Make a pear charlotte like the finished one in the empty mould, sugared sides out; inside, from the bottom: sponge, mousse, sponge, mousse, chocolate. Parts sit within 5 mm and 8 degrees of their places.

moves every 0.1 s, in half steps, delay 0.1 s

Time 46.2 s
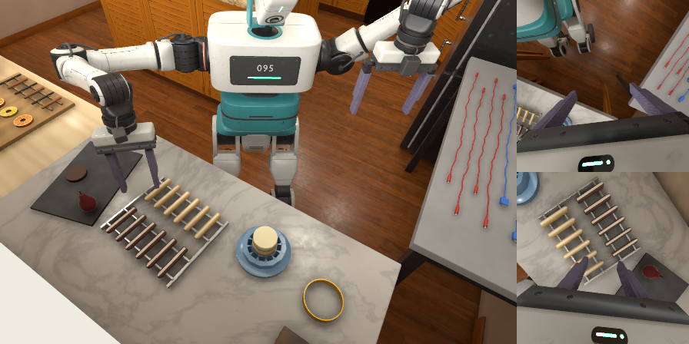C550 R425664370504597477402500482070e376619442 L581622404500600500600500504128e623571464

R382508553500518502500
R384508553500518502500
R384508553500518500500
R383508551500518500500e499524576 Le500500500
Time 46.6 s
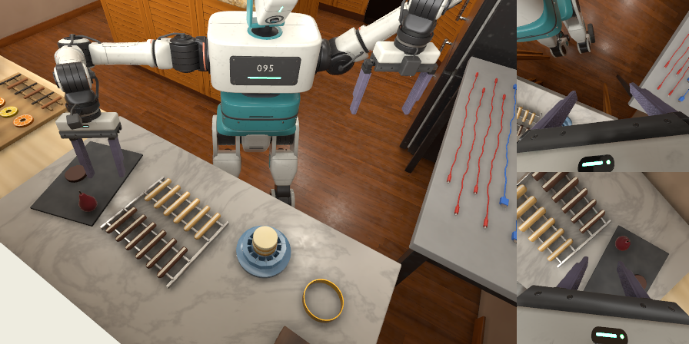C550 R399666382501597476400500495070e370624464 L581622404500600500600500504128e623571464

R387510549500516502500e504526565
R408522535500512502500
R434534522500510502500
R467526509
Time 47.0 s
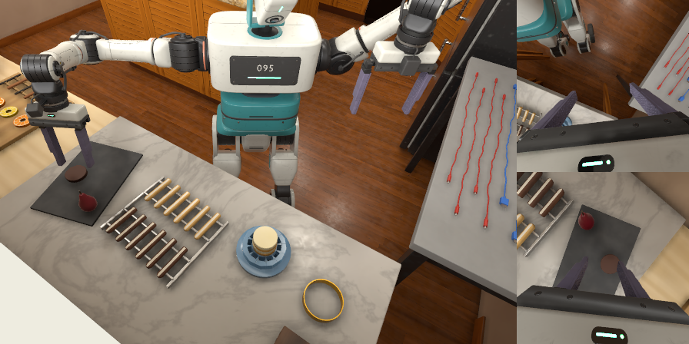C550 R375668392499597475400501507070e371629479 L581622404500600500600500504128e623571464

R490510503
hold
hold
R500522496502500500500
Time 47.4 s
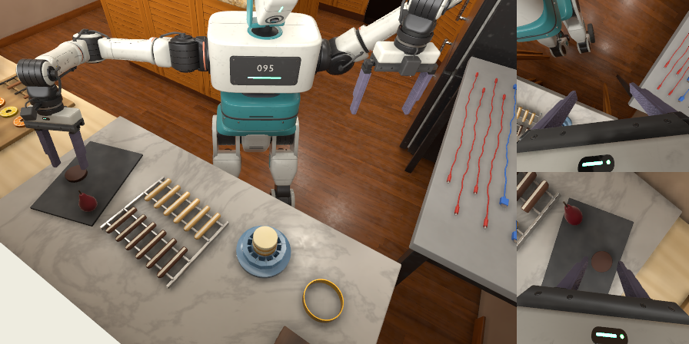C550 R371672393498597475400500509070e371629482 L581622404500600500600500504128e623571464

R501540492
R499540492
R499530494
R500516496
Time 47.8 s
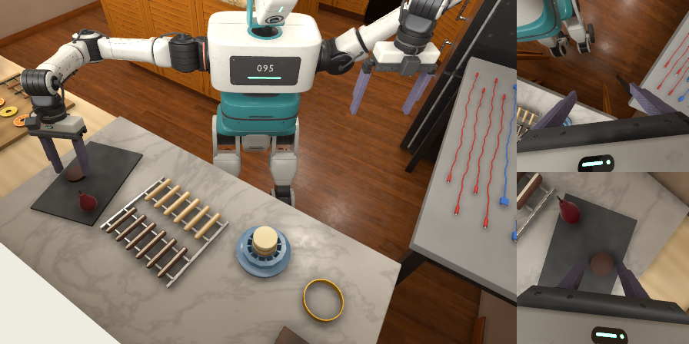C550 R371678392498597476400500509070e371629482 L581622403500600500600500504128e623571464

hold
hold
hold
R500500500500500500487
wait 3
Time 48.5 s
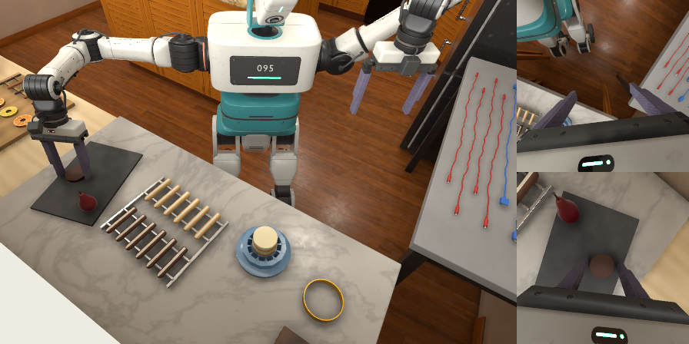C550 R371681392498597476400500509070e371629482 L581622404500600500600500504128e623571464

hold
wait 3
R500500500500500500497
hold
hold
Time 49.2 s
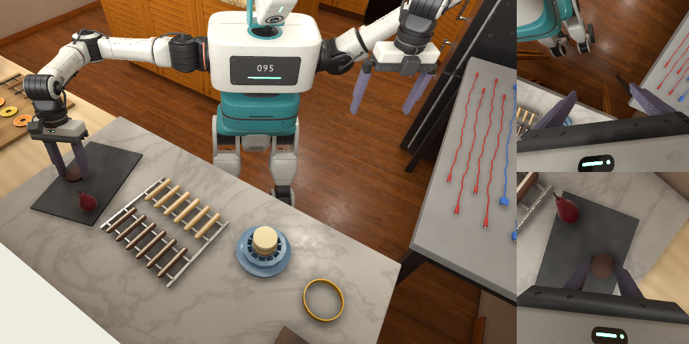C550 R371681392498597476400500509056e371629482 L581622404500600500600500504128e623571464

hold
R500480500
R500464500
R500474500
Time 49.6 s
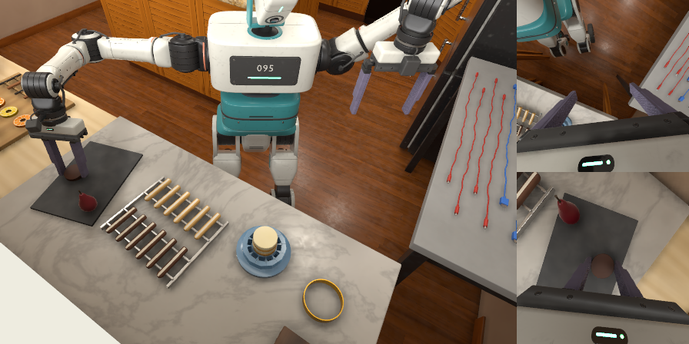C550 R371678392498597476400500509055e371629481 L581622404500600500600500504128e623571464

R500492500
hold
hold
R515484493500498500500
R536468485500494500500
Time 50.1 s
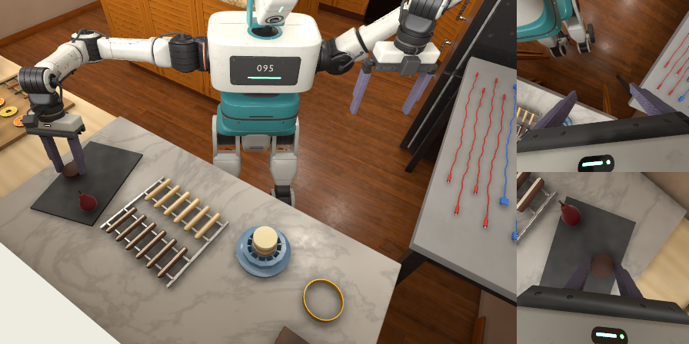C550 R371676392498597476400500509055e371628481 L581622404500600500600500504128e623571464

R571470471502490500500
R601480455502486500500
R615486451502484500500
R617486449500482500500
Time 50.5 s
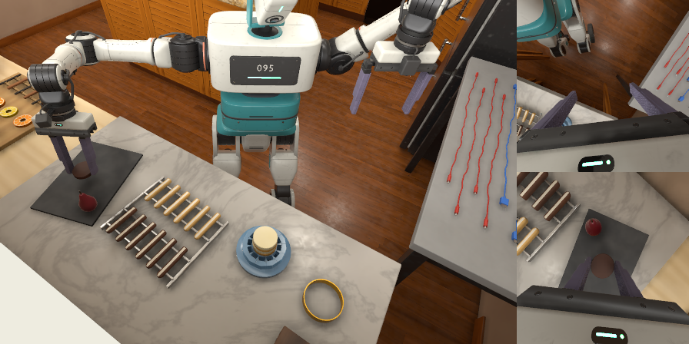C550 R385670386499597477400500502055e370626471 L581622404500600500600500504128e623571464

R617486449500482500500
R617484449500484498500
R617484451500484498500e525472408
R615486451500482498500
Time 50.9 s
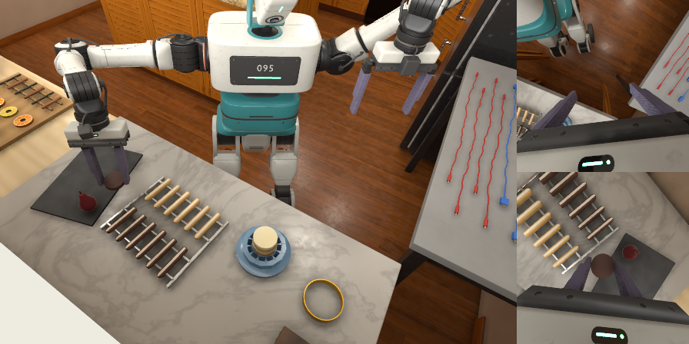C550 R411667374502597478401499489055e372622451 L581622404500600500600500504128e623571464

R615482449498482498500
R617484451500482498500
R617486449500484500500
R615486449498484500500
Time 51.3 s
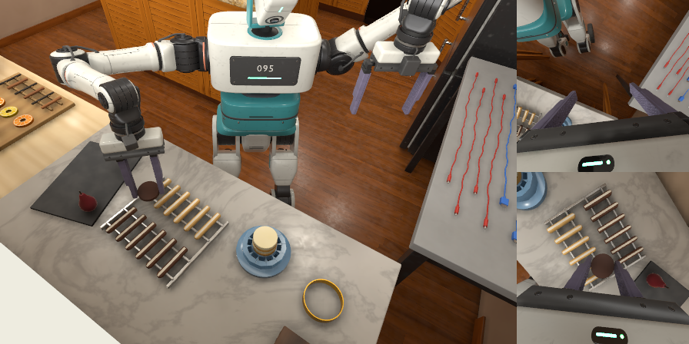C550 R437663364505598479403500476055e382615430 L581622404500600500600500504128e623571464

R615484449498482498500
R615484449498482498500e581476427
R617484449498482500500
R617482449496484500500
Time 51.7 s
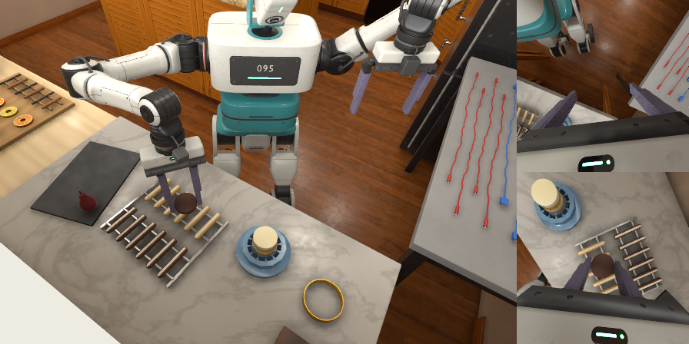C550 R463660353508598480407500464055e399611411 L581622404500600500600500504128e623571464

R615484449496484498500
R615486449498482498500
R615486449498482498500
R611490450496484498500
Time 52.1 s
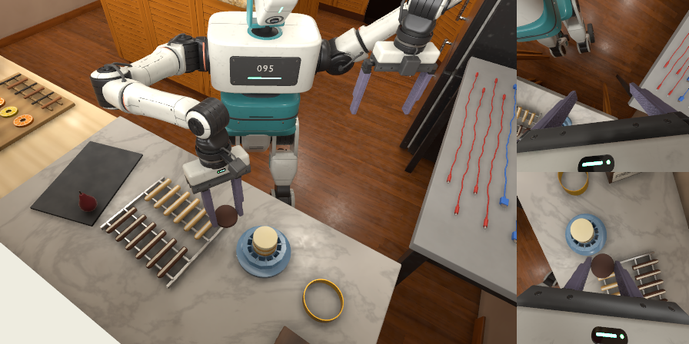C550 R489657342511598481412500452055e423607399 L581622404500600500600500504128e623571464

R586508460496488500500
R557524471496492500500
R526520484
R507508495
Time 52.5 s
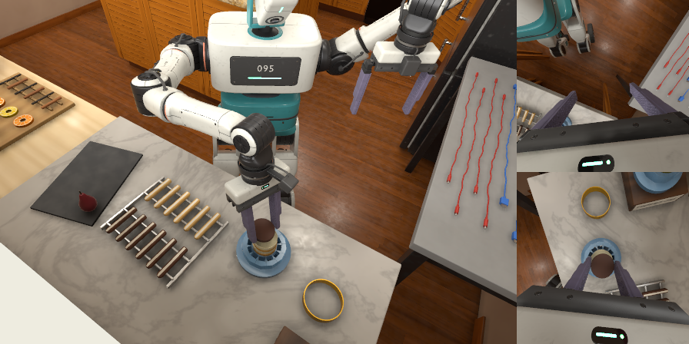C550 R508658334513597481417500444055e444608395 L582622404500600500600500504128e623571464

R498502498
hold
hold
hold
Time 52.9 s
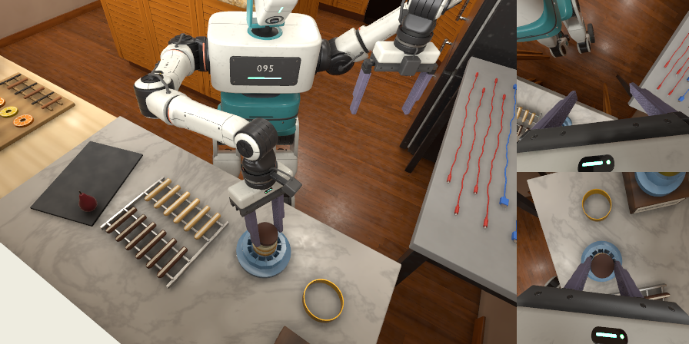C550 R509659333513597480417500444055e444609394 L581622404500600500600500504128e623571464

R500506500
R498514500500498500500
hold
hold
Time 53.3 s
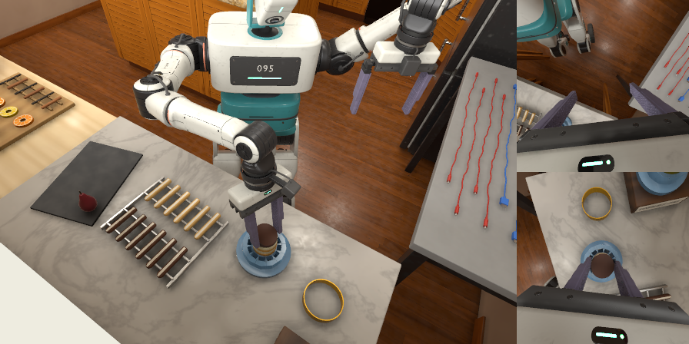C550 R509661333514597480418500443055e444610394 L581622404500600500600500504128e623571464

hold
R502500500498500500515
hold
R500500500500500500500
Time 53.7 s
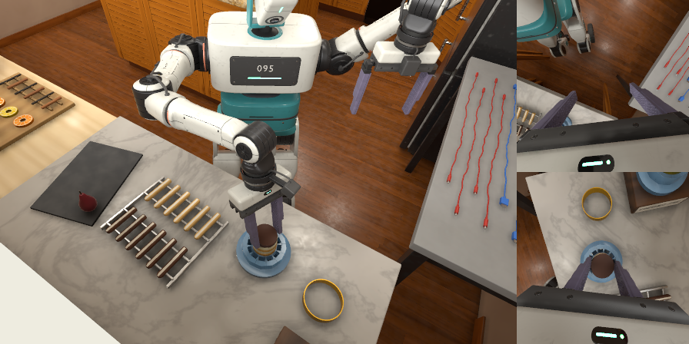C550 R509661333514597479418500443055e443610394 L581622404500600500600500504128e623571464

hold
hold
R500500500
R500496502500498500500
R497478508500490502500
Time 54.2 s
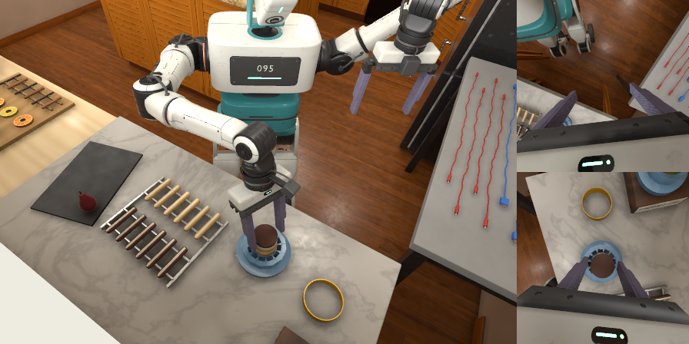C550 R509661333514597480418500443070e443610394 L581622404500600500600500504128e623571464

R494458516499478506500
R488460537501448512500
R484476559502420516500
R480484566502408516500
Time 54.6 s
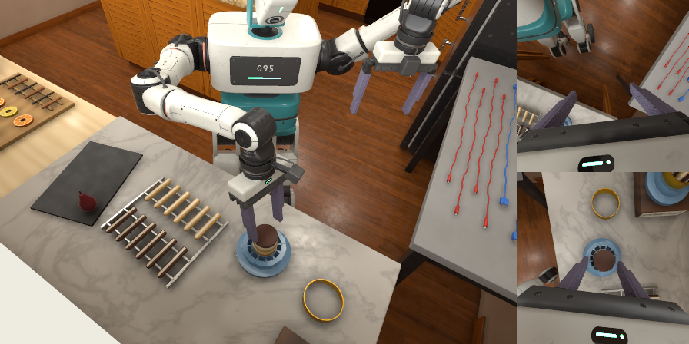C550 R508655337513598483432496427070e442606395 L582622404500600500600500504128e623571464

R480484566502404516500
R479482568505404515500
R481482569507404513500
R481482569507404509500
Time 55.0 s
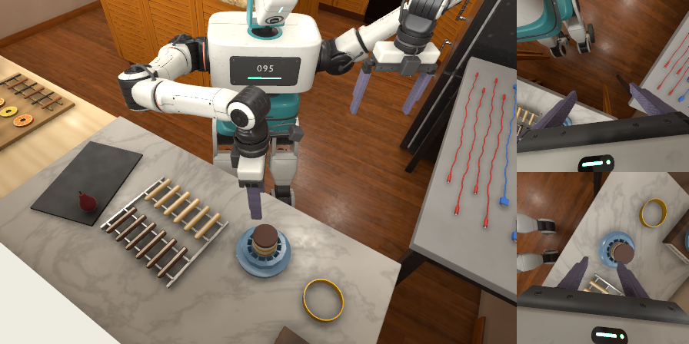C550 R503651352510599492498492400070e436605396 L581622404500600500600500504128e623571464

R479482568507404507500e477480510
R479484568508404503500e474466516
R482484565508408501500e478462518
R485486551508426501500e484470517
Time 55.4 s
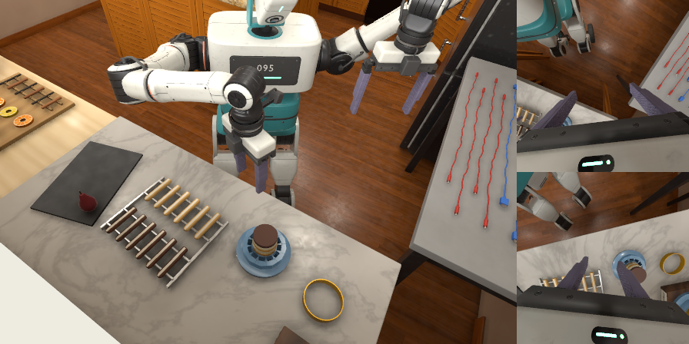C550 R499647367507600503565498424070e430601398 L581622404500600500600500504128e623571464

R488488537506448499500e491486507
R494496520504472498500e496498502
R497500506
R500500500
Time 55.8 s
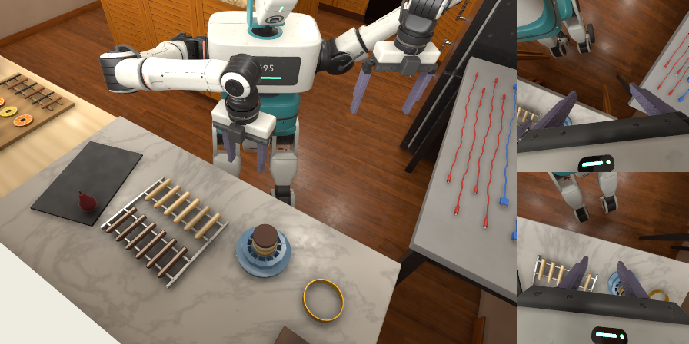C550 R496645375505599509591499458070e428597401 L581622404500600500600500504128e623571464

hold
B501500499
B509500491
B524500477
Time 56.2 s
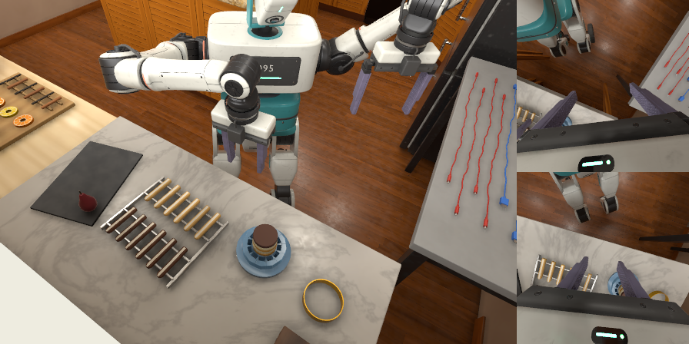C550 R496644375505599509590499457070e428597401 L581622403500600500600500504128e623571464

L499502494 B539499462
R497504494502500500500 B549498453
B551497451
B546498455
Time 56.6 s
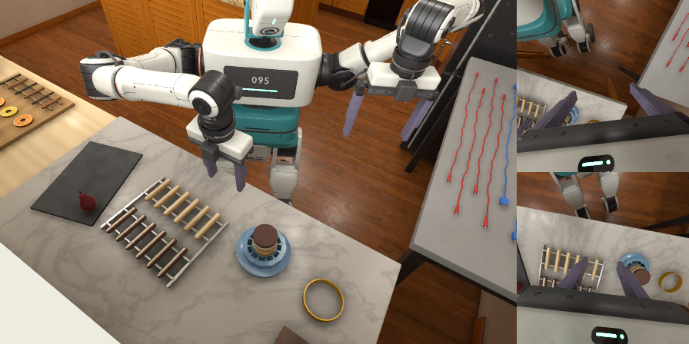C550 R482645359506599509585500447070e419597394 L571622377500600500600500492128e620571437

B535499465
B519499481
hold
R504496504
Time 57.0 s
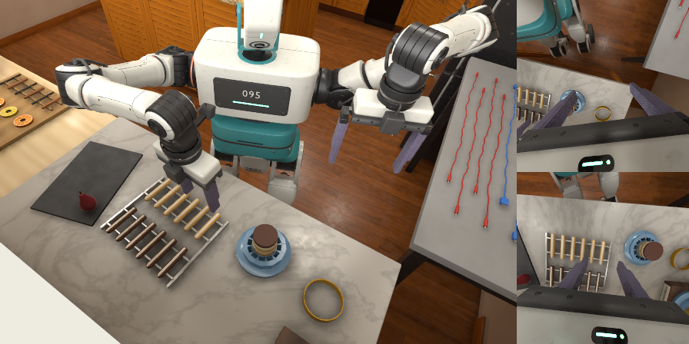C550 R471645349507599509580500440070e410597388 L560622358500600501599500483128e614571409

hold
hold
hold
hold
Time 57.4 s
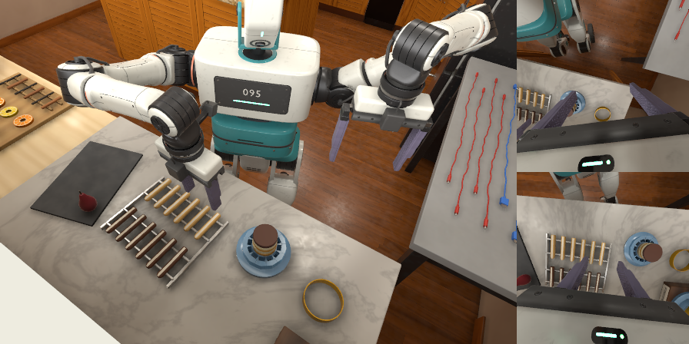C550 R472645350507599508580500440070e410597388 L561622359500600500599500483128e614571410

hold
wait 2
L502500500500498500500
L504498498500494502500
L508496499498488504500
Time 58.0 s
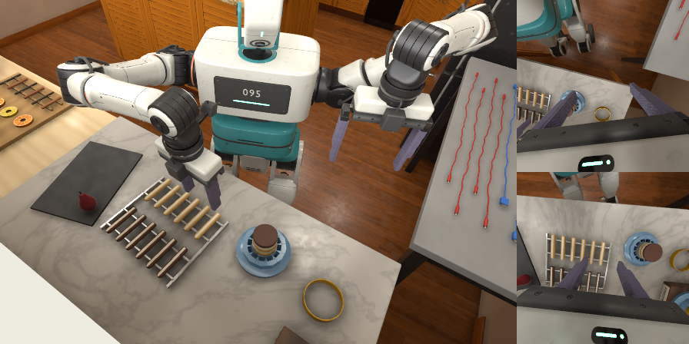C550 R472645350507599508580500440070e410597388 L561622359500600500599500484128e614571410

L512494499497482506500
L516494498497476508500
L520492496495470510500
L524492496495464514500e523516528
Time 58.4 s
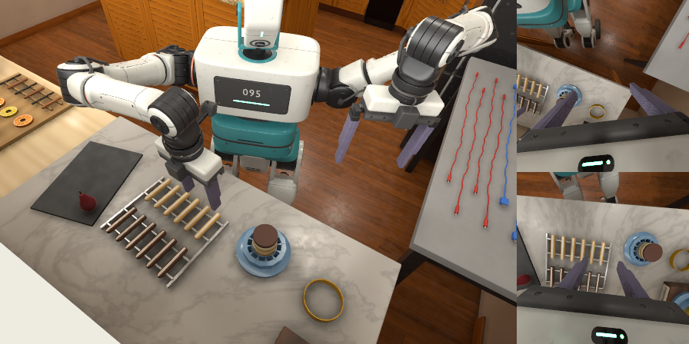C550 R472645350507599508580500440070e410597388 L564621359495600497600505500128e617573412

L526492497496460516500e525518533
L528492497498456518500e529526531
L528492497500452520500e531532529
L529494495502448524500e533538529
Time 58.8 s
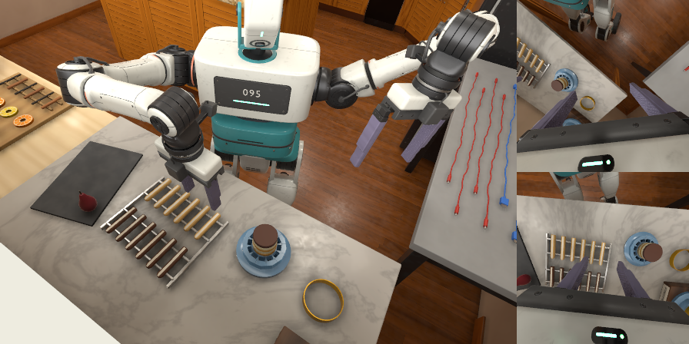C550 R472645350507599508580500440070e410597388 L570619358483598491593518531128e623578419

L527496495503446528500e535544530
L525498494505446531500
L519500494509446533500
L513502493513444535500
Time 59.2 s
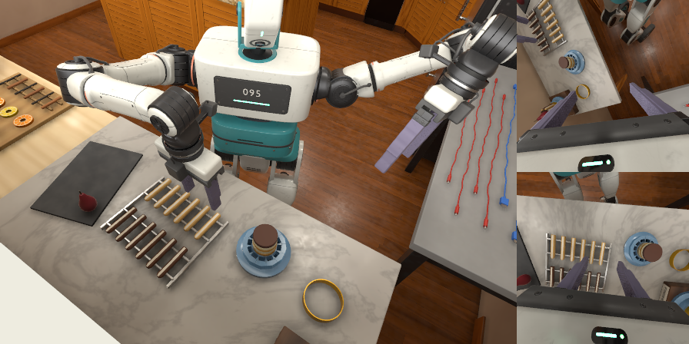C550 R472644350507599508580500440070e410597388 L576618357466593484566535566128e631588425

L507504491516446538500e525560510
L501504488520448540500e522562504
L491502487524452541500e519564492
L481502486530456541500e514566477
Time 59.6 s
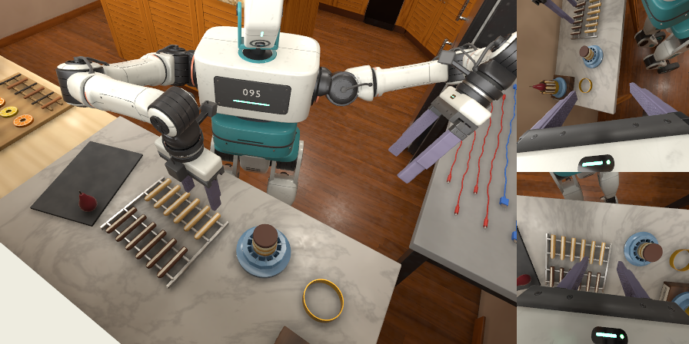C550 R472645350507599508580500440070e410597388 L576619355447582478522538590128e637603427

L469502485534460541500e509564469
L459498484536464540500e505560464
L449494485539468536500e498554454
L441490486541474534500e493548445
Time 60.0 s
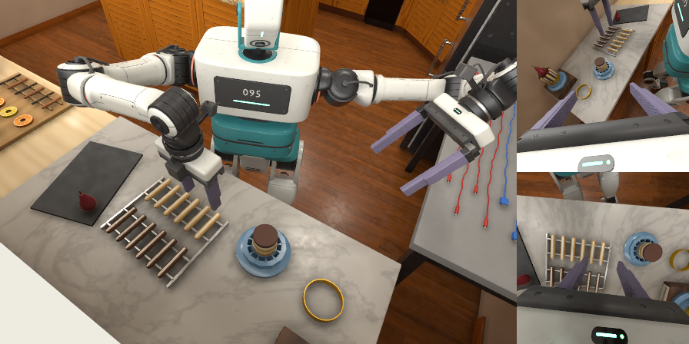C550 R472644350507599508580500440070e410597388 L569618351430568480485514598128e639617421

Re500500500 L433486487543478530500e488540441
L427482491546482525500e484526434
L420478496546484521500e479516430
Re500500502 L422484498547486513500e474504437
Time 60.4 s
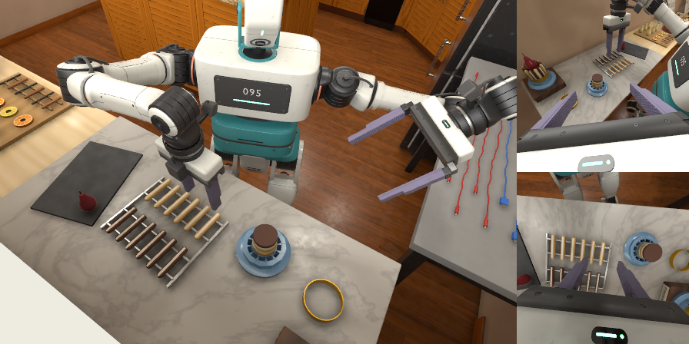C550 R472644350506599508580500440070e410597388 L554615349419558489471477593128e636625408

Re500504502 L427490503546488504500e472492439
Re500504500 L433494504542488498500e471484445
L440504502541486492500e470476453
L448512501540486486500e472466459
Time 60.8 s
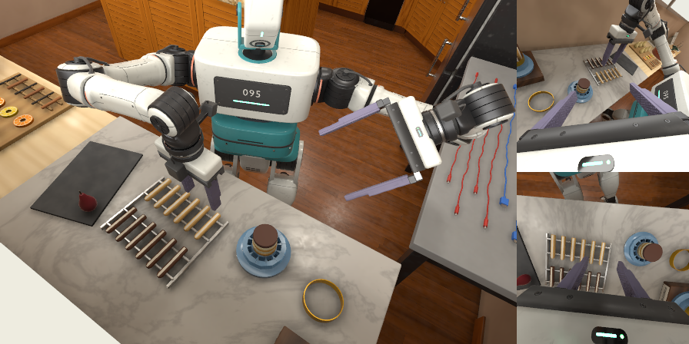C550 R472644350507599508580500440070e410597388 L538614349419559501463447576128e630624394

L458518500534486481500e471462463
L466520499530484479500e473462469
L474522497528482479500e476466476
L480522496524482478500e478462482
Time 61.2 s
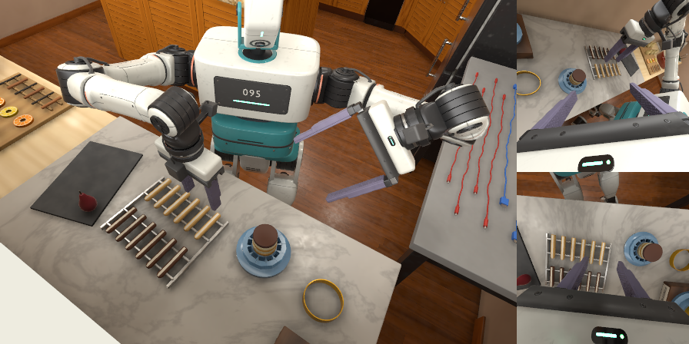C550 R472644350506599508580500440070e410597388 L529618349428569509446436555128e624616385

L484520494520482478500e479456488
L489518493516480477500e479458490
L495516493514480477500e481464492
L499514494512482479500e482466494
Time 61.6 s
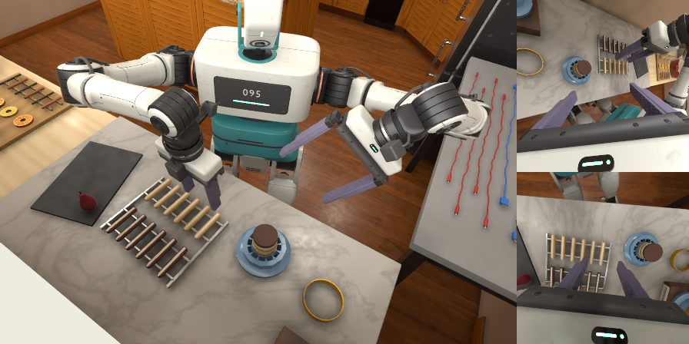C550 R472645350506599508580500440070e410597388 L526622348439579511429440536128e619608382

L501512492510482483500e484468496
L501510492508484485500e488472501
L503508494505486486500e488474501
L505504494503488488500e492480501
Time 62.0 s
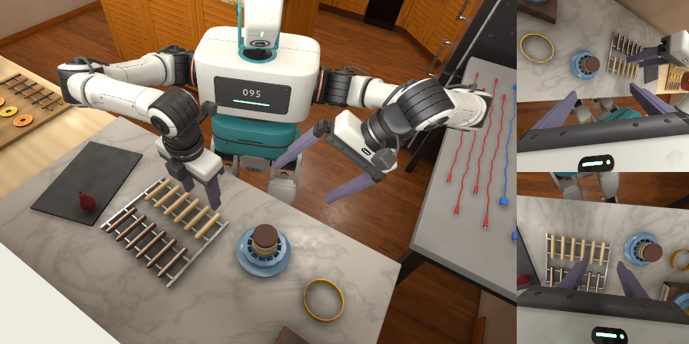C550 R472645350506599508580500440070e410597388 L526625346449585510417448522128e615601381

L502504496503490492500
L502504496503492494500
hold
hold
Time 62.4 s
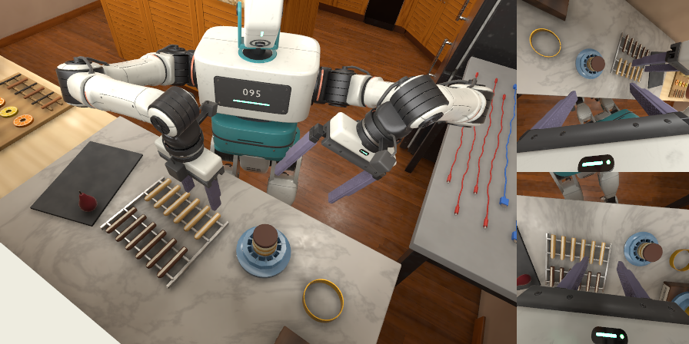C550 R472645350506599508580500440070e410597388 L527625345453588508413453515128e614598381

hold
R498524498504500496460 L498500500500500500460
R496552498509500495460 L496498500500500500460
R496582496511500493460 L496498500500500500460
R498598498511500491463 L496498500
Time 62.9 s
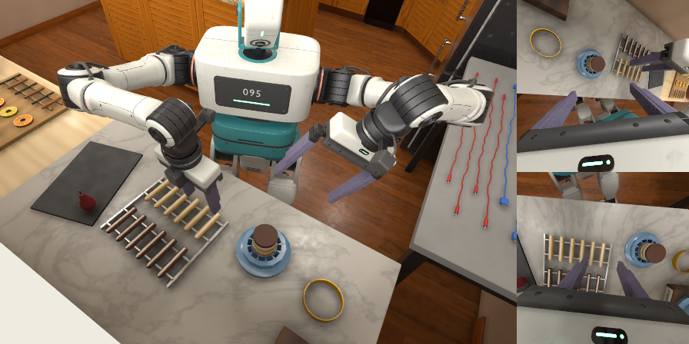C550 R471652349509599512580500440053e408604387 L527625345453588508413453515120e613597380

R500592500 L496498500500500500460
R500572500 L494498499500500500460
R502542502500500500500 L496498502500500500460
R502516502 L496498502500500500468
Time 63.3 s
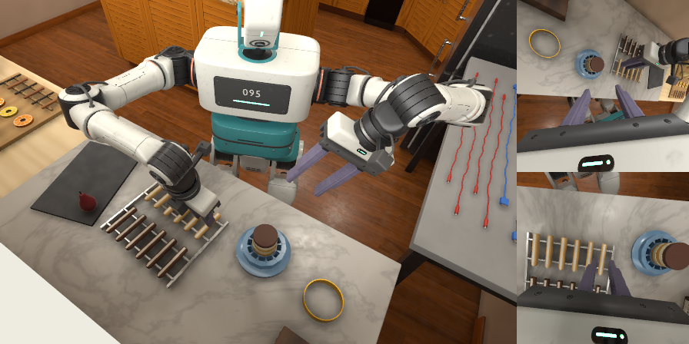C550 R471669349512598516580500440027e406612386 L526625345453588508413453515050e613597380

R500502500
hold
hold
R502520504e496504502
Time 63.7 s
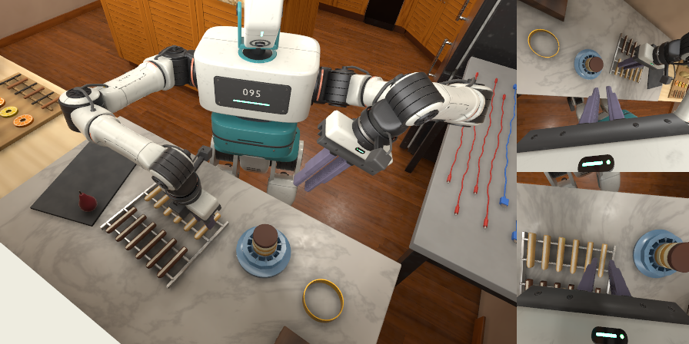C550 R471671349512598517580500440027e406613386 L525625346453588508413453515018e612597380

R505540509500502500500e492512503
R505542509e494516501
R504532504
R502516502
